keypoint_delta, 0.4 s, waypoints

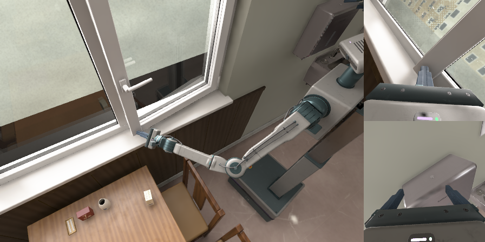R 988 517 1229, -31 44 85, 93 34 16, 110. L -235 992 644, -89 7 44, 31 -62 73, 0. Camera 2074, 1 80 59, 100 -2 0

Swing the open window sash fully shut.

R501500499499500501499500501 L453488557509517514507523508
